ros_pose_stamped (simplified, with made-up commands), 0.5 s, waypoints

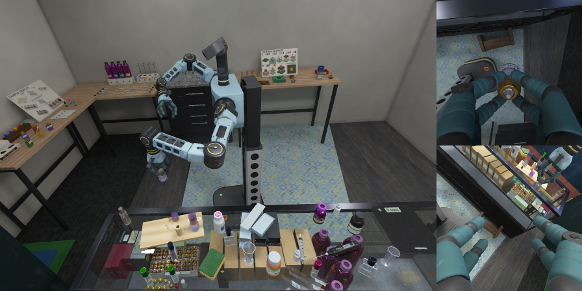R 411 -26 1156, -16 77 -62, 79 47 39, 65, tips 19 -41 131, 19 41 131, -19 41 131, -19 -40 131. L 438 371 1047, 1 -6 -100, 97 -23 3, 4, tips 20 9 129, 19 -12 130, -19 -12 130, -19 11 130. Base. Camera 161 1226 1786, -3 -81 -59, -99 9 -8
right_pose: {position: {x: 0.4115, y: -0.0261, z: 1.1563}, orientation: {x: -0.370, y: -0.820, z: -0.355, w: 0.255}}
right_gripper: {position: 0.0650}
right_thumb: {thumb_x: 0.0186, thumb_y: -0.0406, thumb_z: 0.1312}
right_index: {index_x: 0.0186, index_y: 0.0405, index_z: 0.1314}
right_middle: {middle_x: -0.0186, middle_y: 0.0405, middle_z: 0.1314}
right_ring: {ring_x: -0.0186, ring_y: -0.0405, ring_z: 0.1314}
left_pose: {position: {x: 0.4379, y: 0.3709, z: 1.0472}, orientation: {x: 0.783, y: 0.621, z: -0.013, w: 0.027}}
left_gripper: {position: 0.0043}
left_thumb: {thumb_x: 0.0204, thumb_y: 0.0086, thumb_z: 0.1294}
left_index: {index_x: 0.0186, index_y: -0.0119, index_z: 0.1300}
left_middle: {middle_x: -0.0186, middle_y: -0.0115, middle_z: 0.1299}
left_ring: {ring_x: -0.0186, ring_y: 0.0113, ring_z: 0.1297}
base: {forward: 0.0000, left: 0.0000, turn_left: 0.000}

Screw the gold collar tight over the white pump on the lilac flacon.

right_pose: {position: {x: 0.4350, y: 0.0868, z: 1.0853}, orientation: {x: -0.459, y: -0.640, z: -0.428, w: 0.443}}
right_gripper: {position: 0.0648}
right_thumb: {thumb_x: 0.0186, thumb_y: -0.0404, thumb_z: 0.1311}
right_index: {index_x: 0.0186, index_y: 0.0408, index_z: 0.1314}
right_middle: {middle_x: -0.0186, middle_y: 0.0408, middle_z: 0.1314}
right_ring: {ring_x: -0.0186, ring_y: -0.0408, ring_z: 0.1314}
left_pose: {position: {x: 0.4404, y: 0.2813, z: 1.0544}, orientation: {x: 0.407, y: 0.912, z: -0.034, w: 0.023}}
left_gripper: {position: 0.0005}
left_thumb: {thumb_x: 0.0190, thumb_y: -0.0043, thumb_z: 0.1227}
left_index: {index_x: 0.0186, index_y: 0.0096, index_z: 0.1189}
left_middle: {middle_x: -0.0186, middle_y: 0.0091, middle_z: 0.1191}
left_ring: {ring_x: -0.0186, ring_y: -0.0081, ring_z: 0.1198}
base: {forward: -0.0001, left: 0.0000, turn_left: 0.000}
